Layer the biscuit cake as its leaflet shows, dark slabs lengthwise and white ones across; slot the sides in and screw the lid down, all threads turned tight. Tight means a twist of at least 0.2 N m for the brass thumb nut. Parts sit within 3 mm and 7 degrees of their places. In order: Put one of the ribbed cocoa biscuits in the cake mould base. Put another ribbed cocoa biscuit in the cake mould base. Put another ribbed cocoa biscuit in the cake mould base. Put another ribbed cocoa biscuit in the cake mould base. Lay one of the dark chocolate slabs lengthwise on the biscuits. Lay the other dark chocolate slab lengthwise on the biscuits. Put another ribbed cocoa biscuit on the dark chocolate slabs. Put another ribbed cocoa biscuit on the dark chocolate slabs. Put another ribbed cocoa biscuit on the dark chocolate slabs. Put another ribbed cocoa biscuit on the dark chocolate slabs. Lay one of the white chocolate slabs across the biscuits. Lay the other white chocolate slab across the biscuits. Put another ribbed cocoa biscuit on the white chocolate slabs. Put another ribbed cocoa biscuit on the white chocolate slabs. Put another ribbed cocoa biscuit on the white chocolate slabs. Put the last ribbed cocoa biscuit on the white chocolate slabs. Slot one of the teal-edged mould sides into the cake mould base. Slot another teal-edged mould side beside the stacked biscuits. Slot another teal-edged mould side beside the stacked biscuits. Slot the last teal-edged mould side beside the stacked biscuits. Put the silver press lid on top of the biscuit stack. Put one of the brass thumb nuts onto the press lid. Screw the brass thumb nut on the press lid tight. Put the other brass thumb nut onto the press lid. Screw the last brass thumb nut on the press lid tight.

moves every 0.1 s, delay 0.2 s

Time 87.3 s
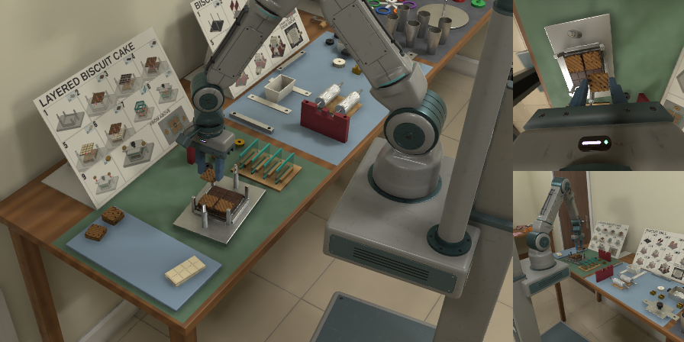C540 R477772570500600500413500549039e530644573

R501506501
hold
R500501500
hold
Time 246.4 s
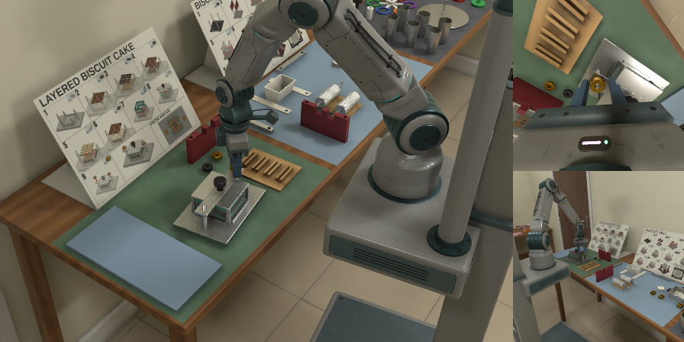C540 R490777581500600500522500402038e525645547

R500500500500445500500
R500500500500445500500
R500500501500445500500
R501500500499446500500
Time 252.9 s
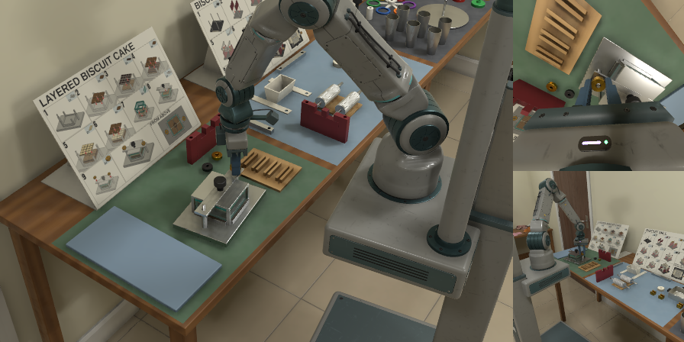C540 R490777582500600501512501401025e525645547

hold
R501500500
hold
R500500500500497500500
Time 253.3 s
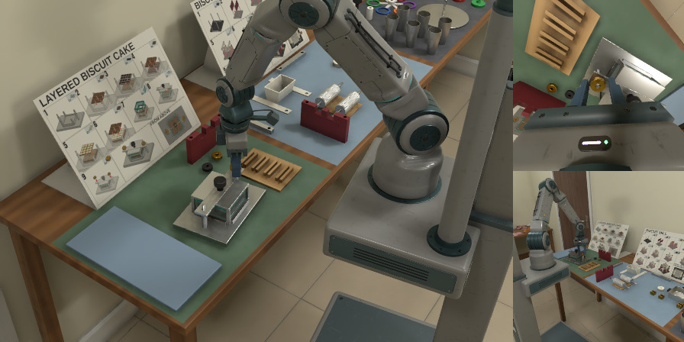C540 R490777581500600501510501400037e525645547

R500500500500478500500
R500500500500458499500
R500500501500447499500
R500500500500449500500
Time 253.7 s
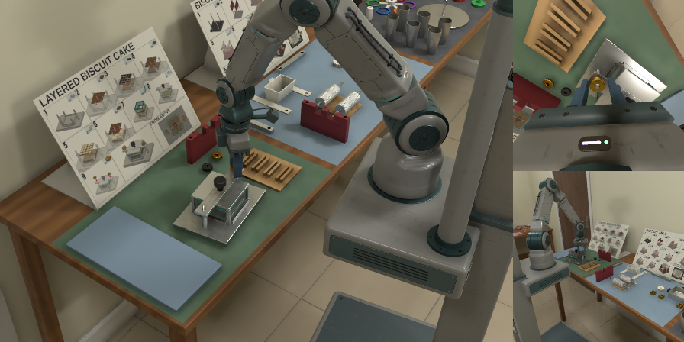C540 R490777581500600500530501405037e526645548

R500500500500467500500
hold
hold
R500500500499500500473
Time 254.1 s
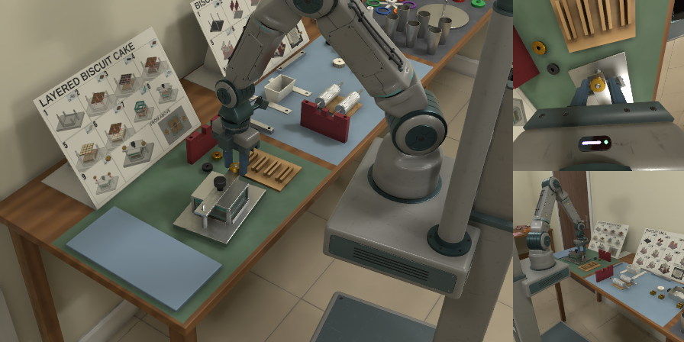C540 R490777582500600501577500437037e528643554

hold
hold
R501500500500501500500
R501500500500503500500
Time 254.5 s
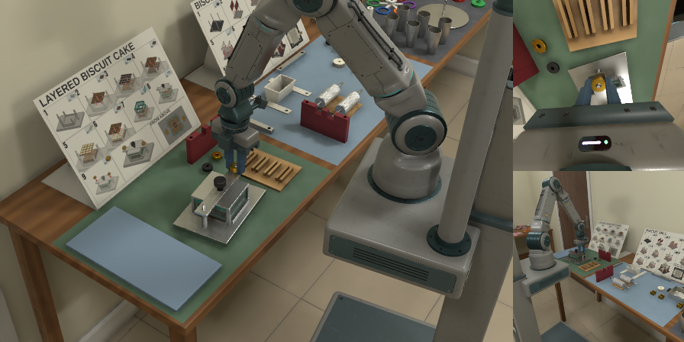C540 R490777582500600500578500437025e528643555

R501500500500515500500
R501500500500527500500
R501500499500522500500
hold
hold
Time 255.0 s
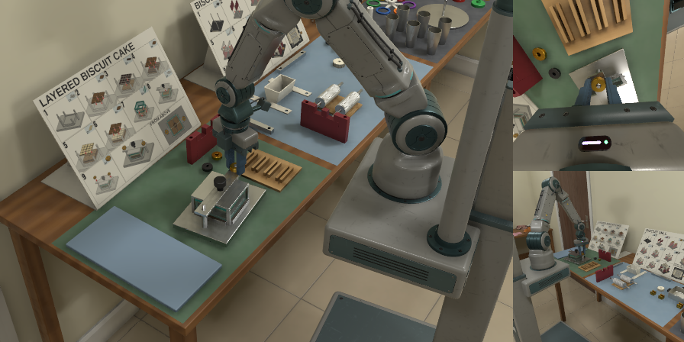C540 R490777582500600500569500428026e527644553

R501500500500501500512
hold
hold
hold
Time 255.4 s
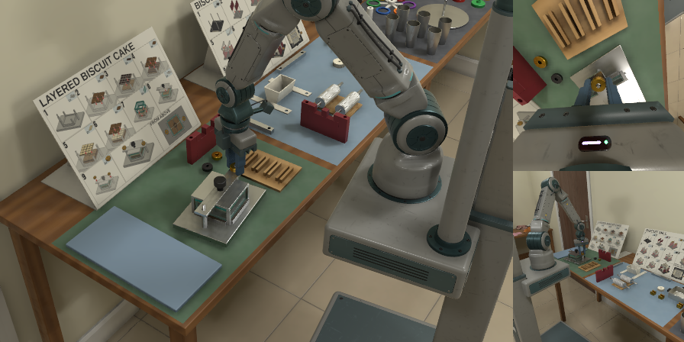C540 R490777582500600500559500419027e527644552

R500499500
R500496500
R500492500
R499484502500498500500
R498478506500494500500
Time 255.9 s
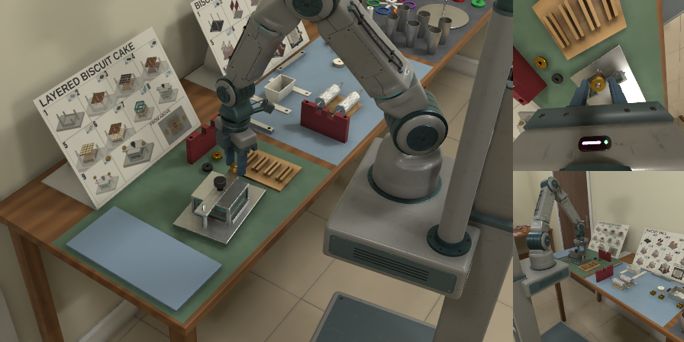C540 R490776582500600500558500419038e527644552

R495481514500485500500
R492490522500476500500
R490498526500469499500
R491502526500466499506
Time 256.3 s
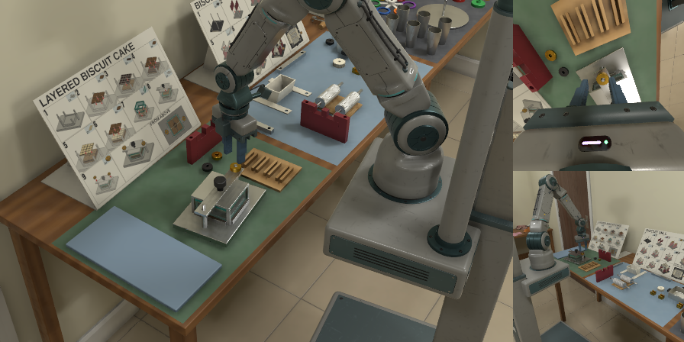C540 R489769585500600500569501428038e532640552

R491505524500466500500
R491507522500466501500
R491509521500466500500
R492510519500466500500
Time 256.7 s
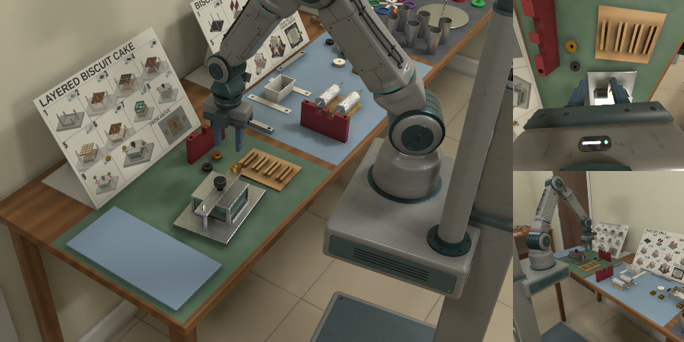C540 R485770596500600500595500468044e530642562

R492511518500466500500
R492512518500466500500
R492512517500466501500
R492513516500466501500
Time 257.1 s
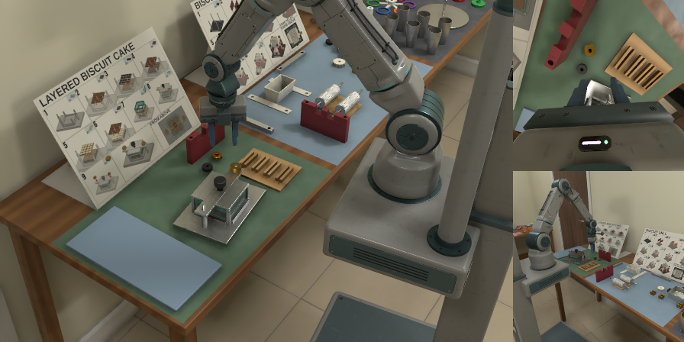C540 R482774604500600500599500517044e527646571

R493513516500467500500
R493513515500468500500
R494512513500473500500
R495511511500478500500
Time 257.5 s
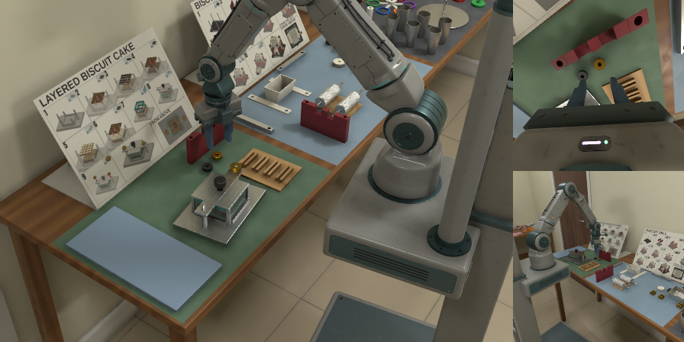C540 R478780610500600500579500561044e525651581

R497511508500486500500
R498511505500492500500
R499508502
R500504500
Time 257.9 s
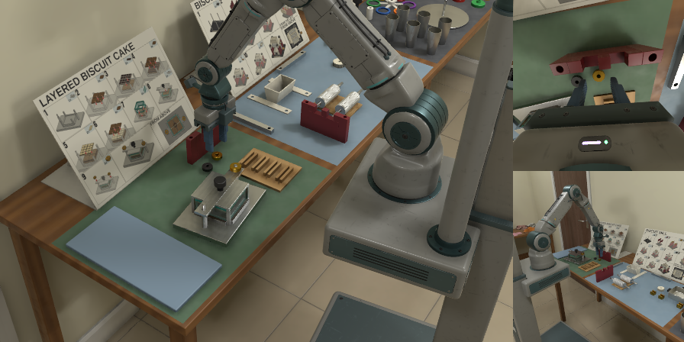C540 R477785615501600500560500580044e524656588

R500502500
R500502500
hold
hold
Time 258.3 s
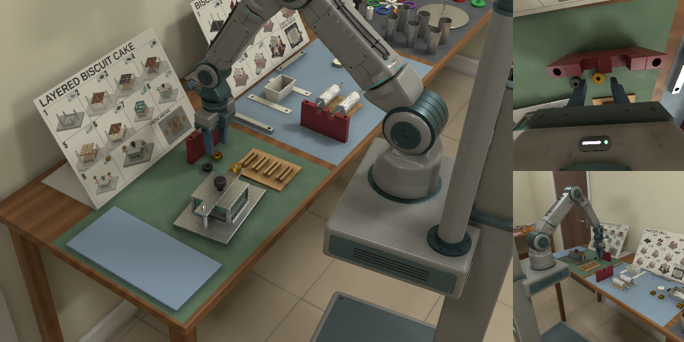C540 R477786615500600500558500581044e523657589

hold
R501507499500500500494
R502514499
R502518499
R501517499
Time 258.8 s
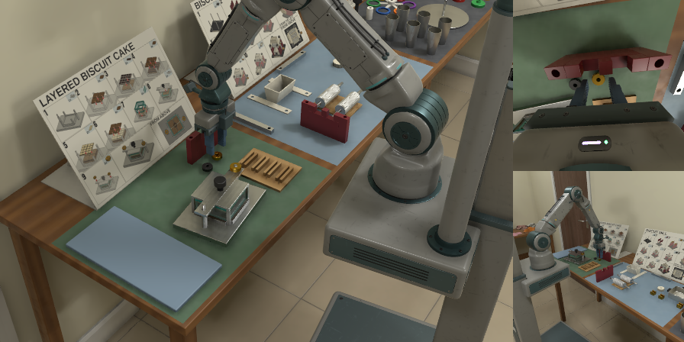C540 R477789615500600500558500581038e522658589

R500514499
R500509500
R500504500
hold
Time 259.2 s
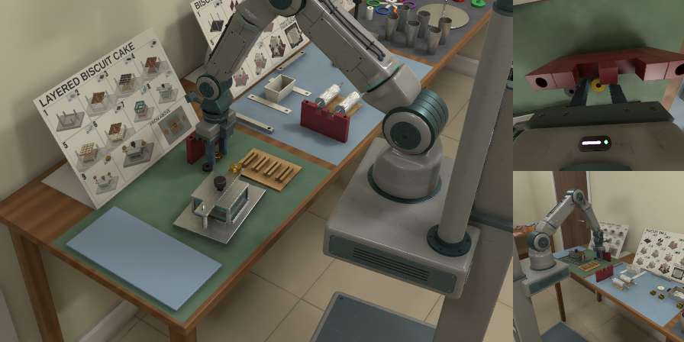C540 R477795614500600500558500581038e519662591

hold
R500500500
R500499500500500500472
hold
hold
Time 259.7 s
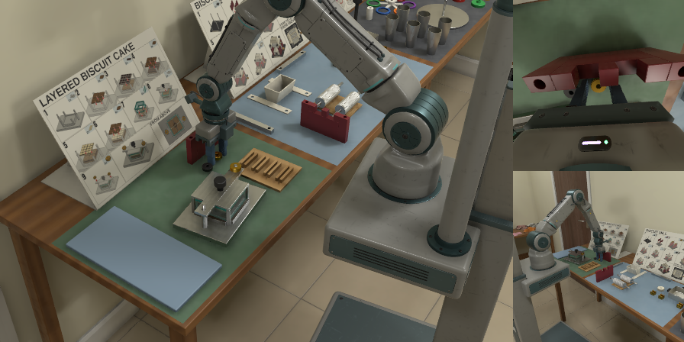C540 R477795614500600500558500581038e519663591

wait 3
R501496500
R501491500
R500483498500497500500
R500478495500492500500
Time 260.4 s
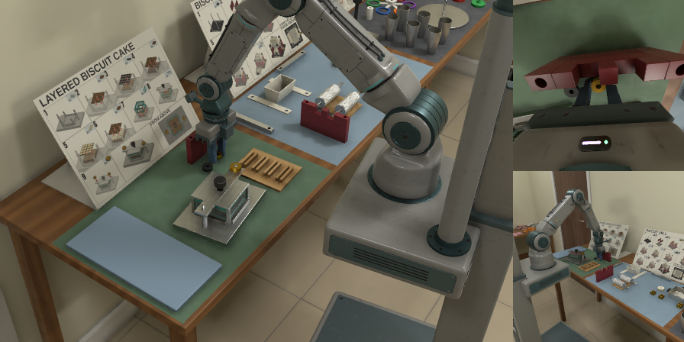C540 R477794614500600500558500581026e519662591

R500477489500483500500
R500479483500475500500
R500481480500469500500
R499482479500466500500
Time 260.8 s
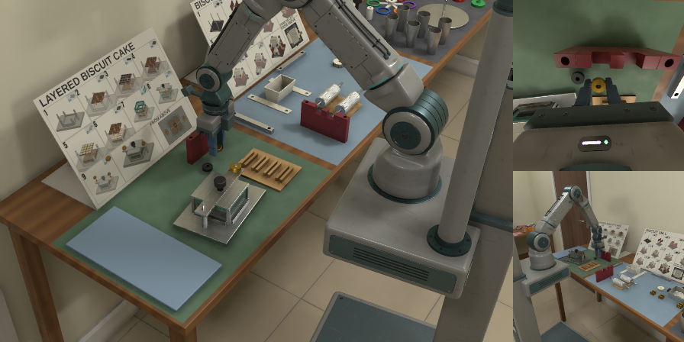C540 R477786611500600500544500590026e523657589

R499483479500465500500
R499484479500465500500
R499485479500466500500
R499485479500466500500
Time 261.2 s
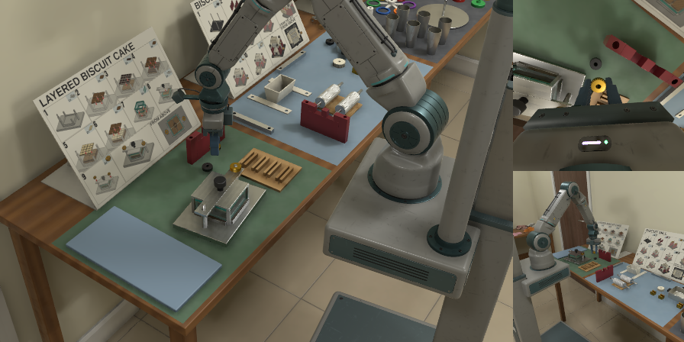C540 R477778603500600500497500600026e528651586

R498486479500466500500
R499487479500465500500
R499487479500465499500
R499488479500466500500
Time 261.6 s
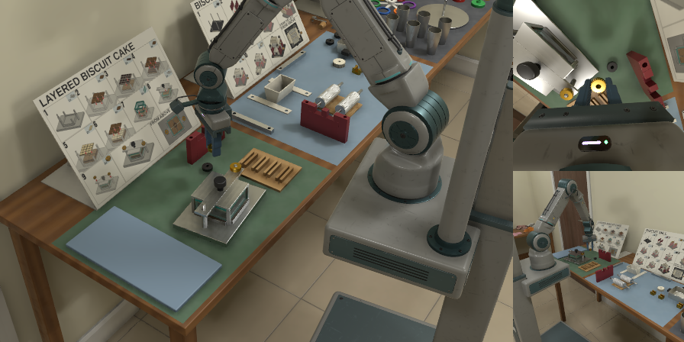C540 R476773594500600500450499586026e532647585

R499489479500466500500e507496504
R499490478500466500500
R499490478499466500500
R499491477499466500500
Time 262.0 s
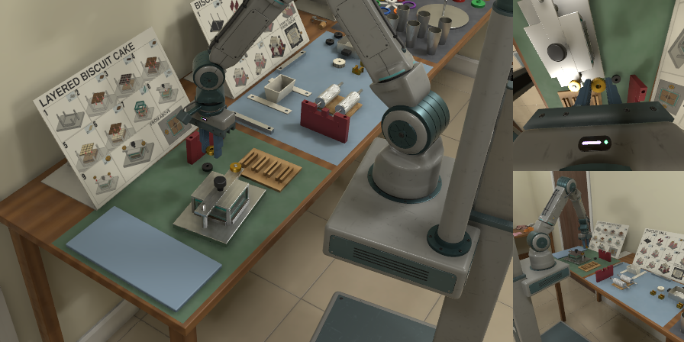C540 R475768585500600501414500551026e535645585

R499492477500466500500
R500494476500465500500
R500495475500465500500
R500496475500466500500
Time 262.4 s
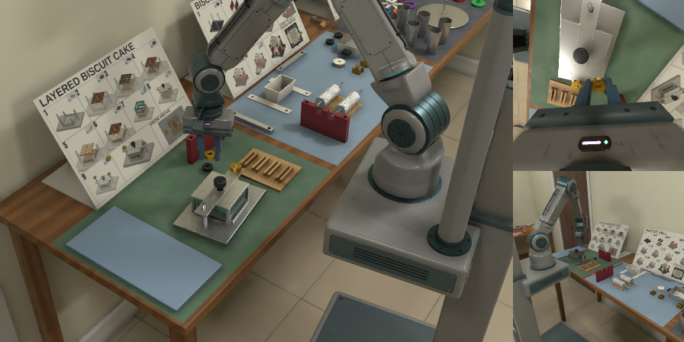C540 R475764576500600500400500504026e537644586

R501497475500466500500
R501499474500466500500
R501500472500466500500
R502502471500466500500
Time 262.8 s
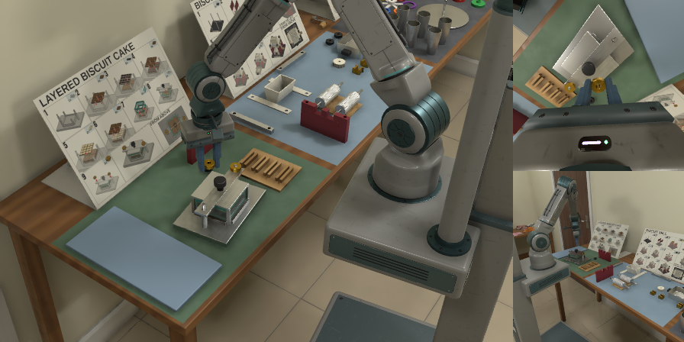C540 R475763565500600500410500456026e536644586

R502505471500467500500
R503507473500469500500
R503509476499473500500
R503510480499479500500
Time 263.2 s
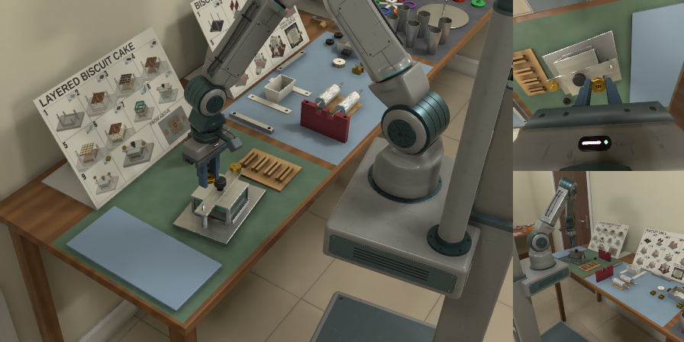C540 R475764553500600500441500419026e533647586

R502510486500486500500
R501509492500492500500
R500507496
R500505500
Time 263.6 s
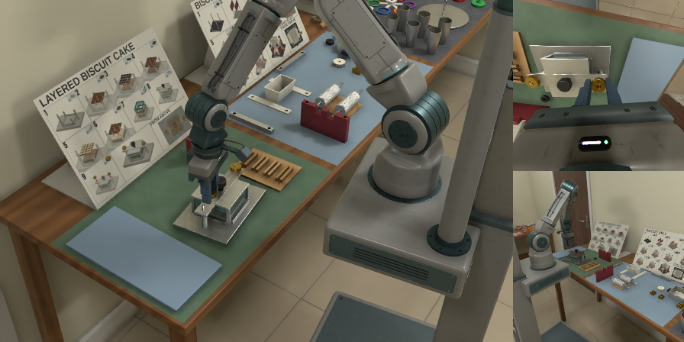C540 R476768546500600500466500406026e528650586

hold
R500501500
hold
hold
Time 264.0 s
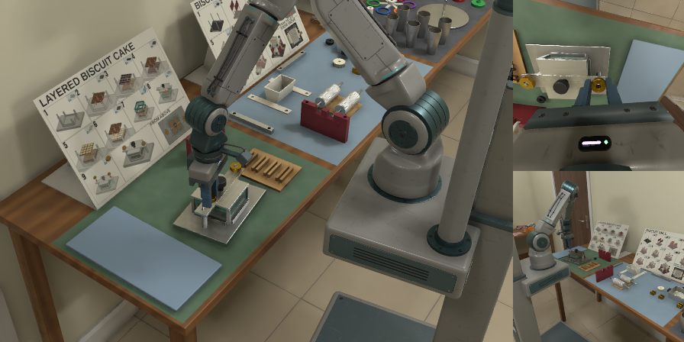C540 R476770545500600500467500406026e527651585

R500500500
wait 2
R496502503
R491503505
R489504505
R492503503
R496503502
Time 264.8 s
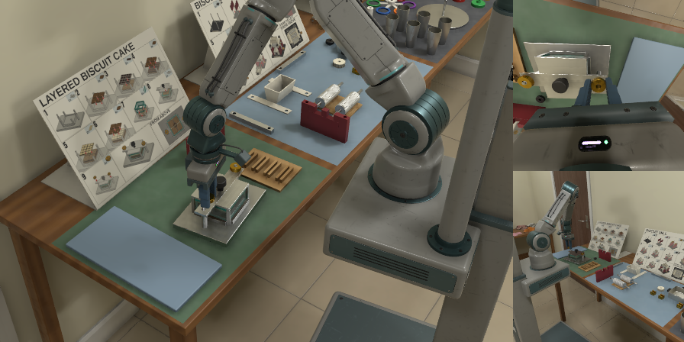C540 R475771546500600500467500406026e526653586

R498503501
R500505500
R500505500
hold
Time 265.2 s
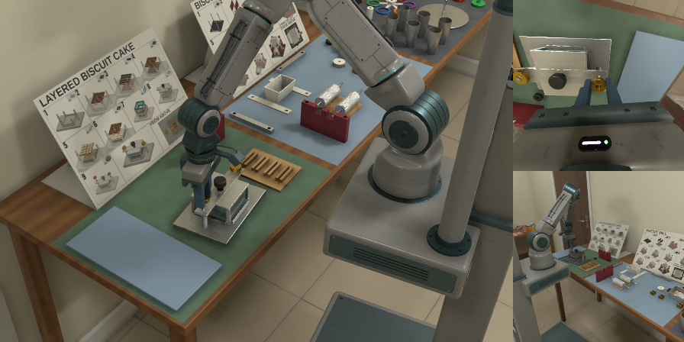C540 R472773547500600500467500406026e524654587

hold
hold
R501504501
R501507501
R500507500
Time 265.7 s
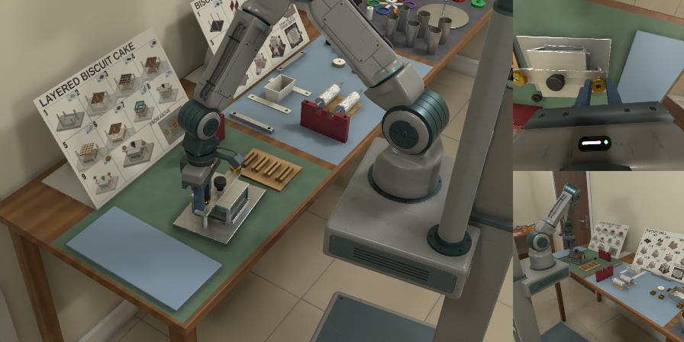C540 R472774547500600500467500406026e523655586

R500505501501503500500
R500502501501521500500
R500501501500542500500
R501500501500553500500
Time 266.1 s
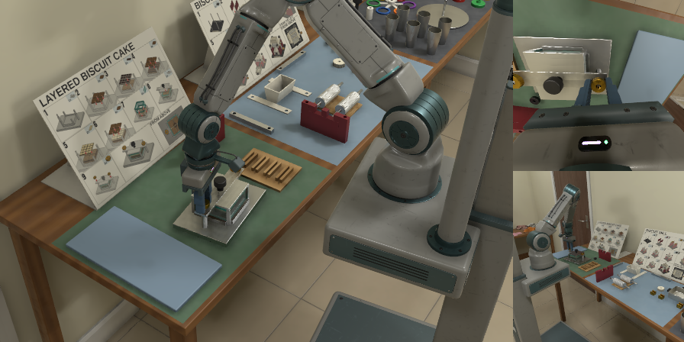C540 R472776547500600500465500406026e522656586

R501500501500555500500
R501500502500555500500
R501500502500555500500
R501500501500556500500
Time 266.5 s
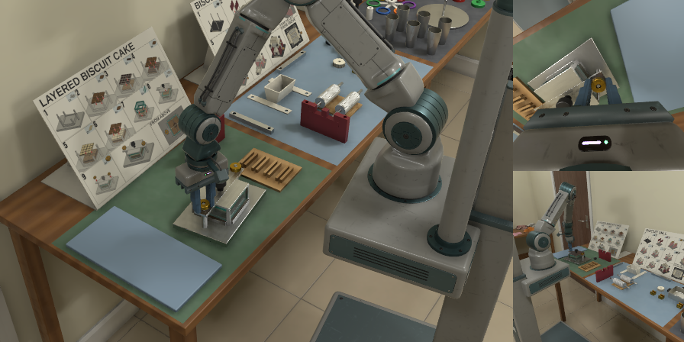C540 R472777547500600500415500447026e522652578

R501500501501556499500
R501500501500555499500
R502500501500555500500
R502500501500555500500
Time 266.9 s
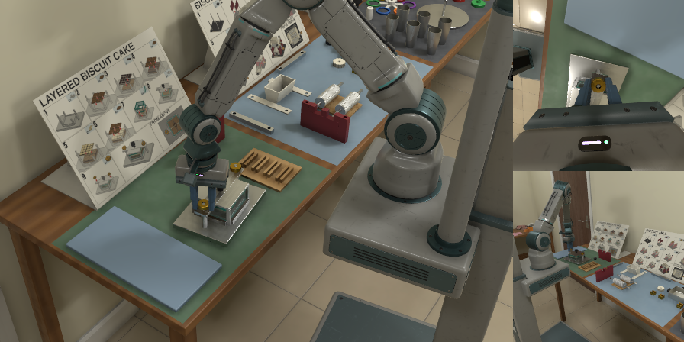C540 R472777547500600500403500523026e523649569

R502500501500555499500
R502500501500555499500
R502500501500556499500
R502500500500556499500
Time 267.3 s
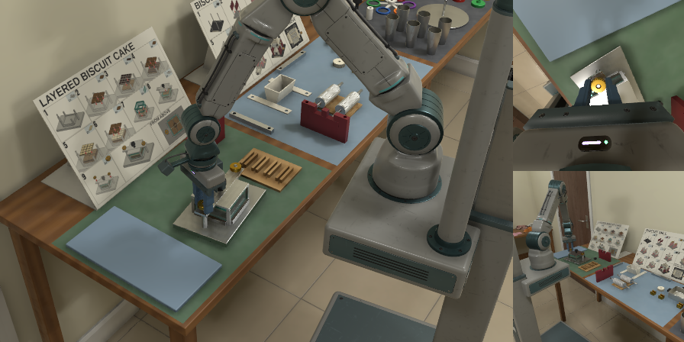C540 R472777547499600500447500585026e523647561

R501500500500555499500
R501500500500555500500
R501500500500555500500
R501500500500555500500
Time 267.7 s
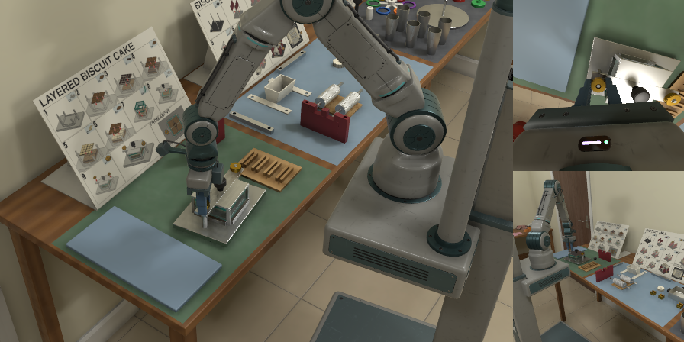C540 R473777547500600500514500599026e524646553

R501500500500555500500
R501500500500555500500
R501500500500555500500
R501500500499555500500
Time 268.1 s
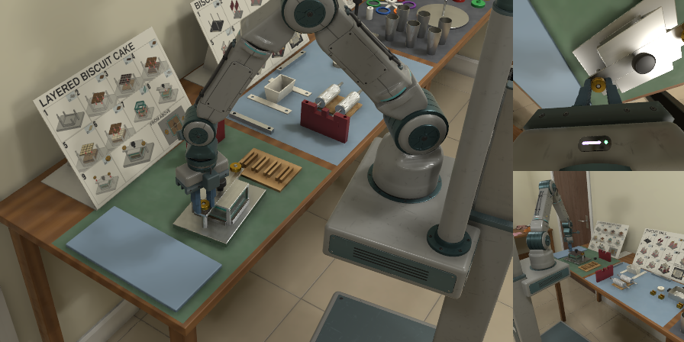C540 R472777547500600500585500552026e524646544

R501500500499555500500
R500501500500555500500
R500501500500555499500
R500501501500554500500
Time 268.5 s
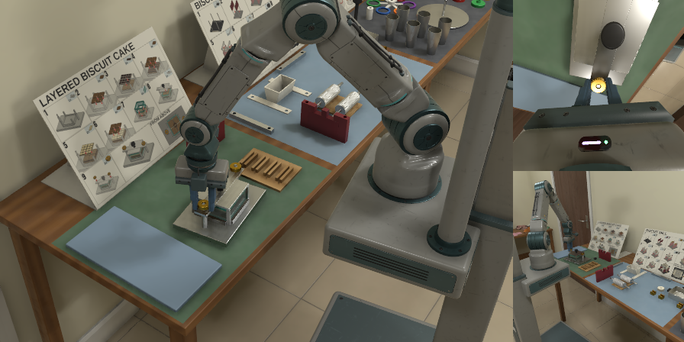C540 R472777547500600500597500476026e525648536

R500501501500551500500e501505484
R500501501500533500500
R500500500500513500500
hold
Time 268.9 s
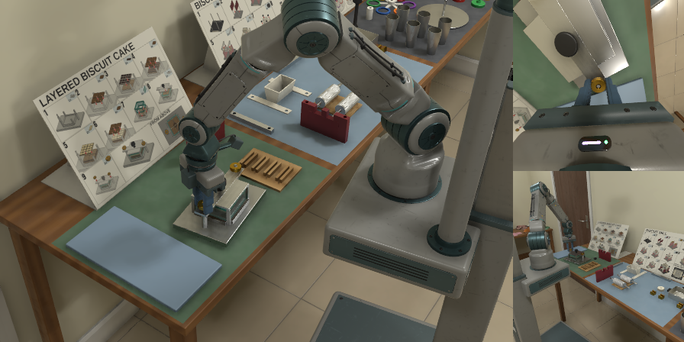C540 R472777547500600500560500420026e525650528

hold
R500501500500500500511
hold
hold
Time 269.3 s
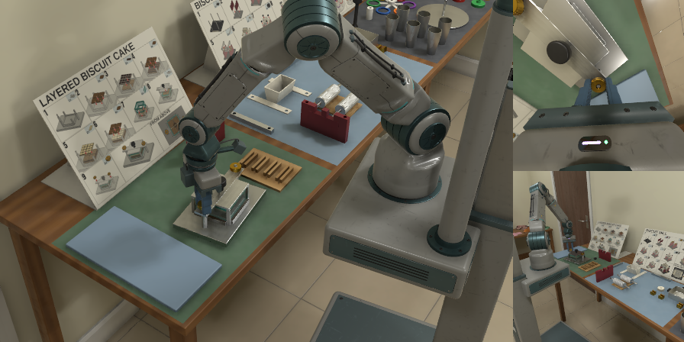C540 R472777547500600500543500410026e525650527

hold
R501499500
R501498501
R501497501500496500500
R501497501500478500500
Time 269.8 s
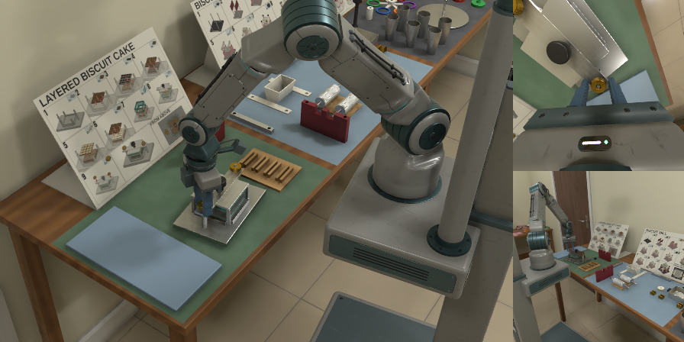C540 R472777547500600500543500410037e525650527

R500499500500458500500
R500499500500448500500
R500500500500446500500
R500500500500445500500
